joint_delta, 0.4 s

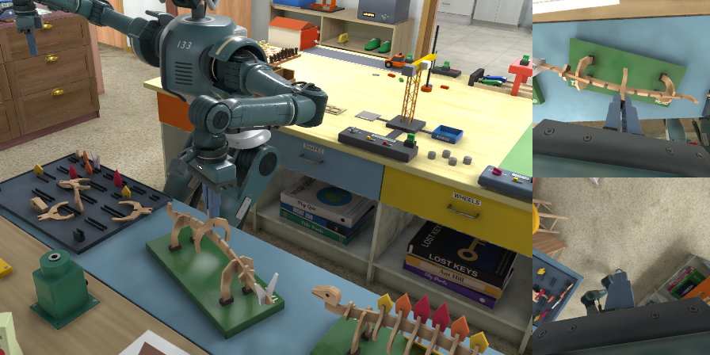R joints 137 82 -113 97 -80 113 44, 365 -480 280, -1 1 -100, -48 -88 0, 0. L joints 91 83 -79 81 -92 101 -6, 401 565 186, 1 0 -100, -7 -100 0, 5. Torso joints 314. Base. Camera 903 1273 745, -59 -64 -49, -75 66 3

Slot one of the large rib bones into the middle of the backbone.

R500500500500500500500501 L480505491505503472501495 B500500500
